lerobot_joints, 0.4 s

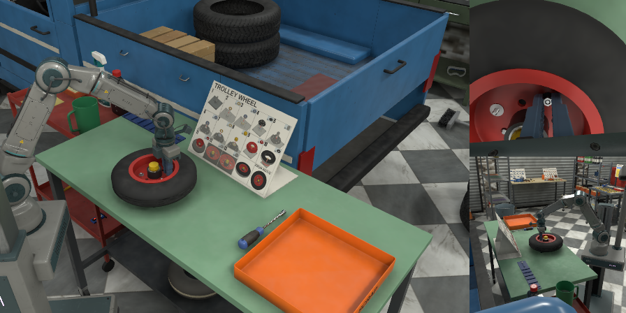R joints 55 29 -28 99 16 57 147, 181 -495 955, 1 0 -100, -84 -55 -1, 9. Torso joints 475. Base. Camera -1163 -579 1939, 82 -9 -57, -10 -99 1
{"j1.pos": 55.2, "j2.pos": 28.7, "j3.pos": -28.3, "j4.pos": 98.9, "j5.pos": 16.4, "j6.pos": 56.5, "j7.pos": 147.1, "grip.pos": 8, "t1.pos": 474.7, "forward.pos": 0.0, "left.pos": 0.0, "turn_left.pos": 0.0}

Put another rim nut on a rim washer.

{"j1.pos": 55.6, "j2.pos": 28.8, "j3.pos": -27.7, "j4.pos": 98.8, "j5.pos": 15.6, "j6.pos": 56.5, "j7.pos": 144.1, "grip.pos": 22, "t1.pos": 474.6, "forward.pos": -0.1, "left.pos": 0.0, "turn_left.pos": 0.0}
